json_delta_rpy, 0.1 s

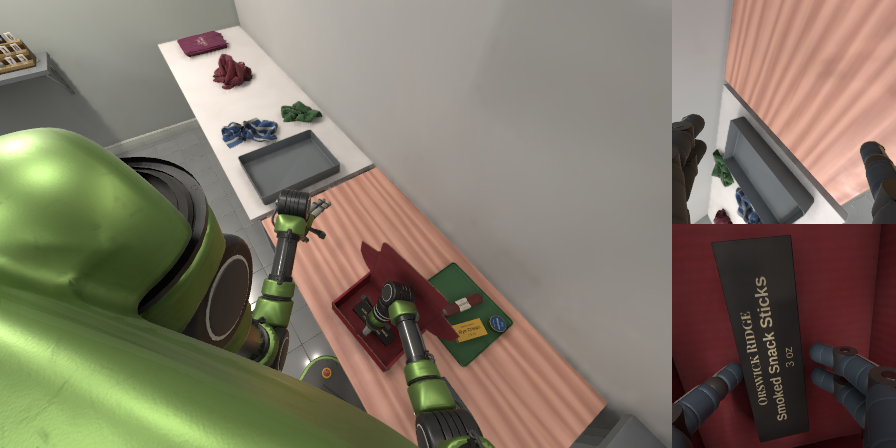R 358 34 25, 14 -4 -99, 94 -30 14, 56, tips 0 -43 145, 12 30 147, -12 30 147. L 477 369 251, 66 6 -75, -75 7 -66, 126, tips 0 75 145, 12 -74 147, -12 -74 147. Base. Camera 92 39 1005, 46 30 -84, 54 -84 0

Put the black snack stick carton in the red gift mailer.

{"right": {"position": {"x": -1.0, "y": -8.7, "z": 15.9}, "rotation": {"roll": 0.5, "pitch": -0.9, "yaw": 2.4}, "grip": 0.46, "thumb": {"thumb_x": 0.0, "thumb_y": 1.0, "thumb_z": 0.5}, "index": {"index_x": 0.0, "index_y": 2.4, "index_z": 0.0}, "middle": {"middle_x": 0.0, "middle_y": 2.4, "middle_z": 0.0}}}
